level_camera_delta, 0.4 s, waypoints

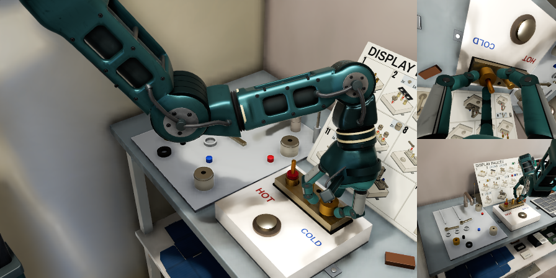R 204 600 614, -11 97 24, -38 -26 89, 36, tips 0 -25 152, 27 16 153, -20 12 152. Base. Camera 693, -2 59 80, 100 4 0

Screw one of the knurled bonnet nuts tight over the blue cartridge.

R501504501500396499495t500499500i496498499m502499501 B500500500
